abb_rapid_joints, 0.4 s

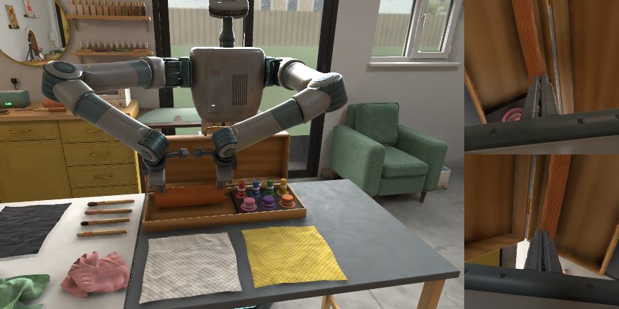R joints 95 47 -122 113 -66 80 -35, 383 -280 100, -58 -1 -82, 82 1 -58, 2. L joints 90 4 -113 95 -55 70 -12, 381 -71 100, -58 0 -82, -82 -1 58, 2. Torso joints 748. Base. Camera 1376 -188 600, -92 15 -36, 15 99 1
T_ROB_R: MoveAbsJ [95.1,47.3,-122.2,113.0,-66.4,80.4,-34.5], vmax, fine, tool0;
T_ROB_R: g_MoveTo 2.3;
T_ROB_L: MoveAbsJ [89.7,4.2,-113.4,95.0,-55.0,70.0,-12.0], vmax, fine, tool0;
T_ROB_L: g_MoveTo 2.4;
Set_torso [748.2];
Set_base [0.0,0.0,0.0];

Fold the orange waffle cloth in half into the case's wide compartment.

T_ROB_R: MoveAbsJ [92.8,45.3,-121.9,108.0,-66.6,80.2,-37.2], vmax, fine, tool0;
T_ROB_R: g_MoveTo 0.0;
T_ROB_L: MoveAbsJ [87.8,3.6,-113.9,90.3,-55.6,71.6,-15.4], vmax, fine, tool0;
T_ROB_L: g_MoveTo 0.0;
